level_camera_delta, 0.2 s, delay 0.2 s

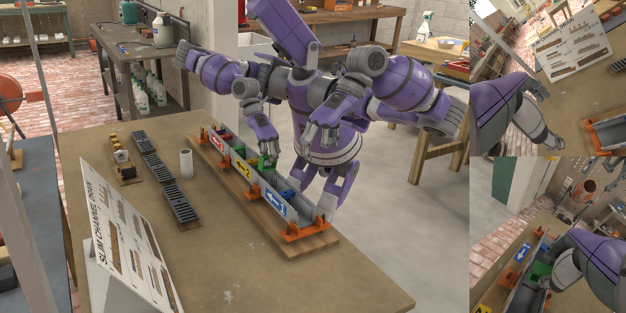R 103 560 1043, 7 100 2, 43 -1 -90, 19, tips 15 30 124, 24 63 126, 6 64 125, -10 43 56. L 201 410 801, 0 100 0, 81 0 59, 78, tips 15 0 124, 24 -93 125, 6 -93 125, -10 -40 66. Base. Camera 728, 0 47 88, 100 0 0

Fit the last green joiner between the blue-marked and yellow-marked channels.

R499511499505503496485t502515495i499491498m500494498r500500500 L500500500500500500501t500500500i500500500m500500500r500500499 B500500500
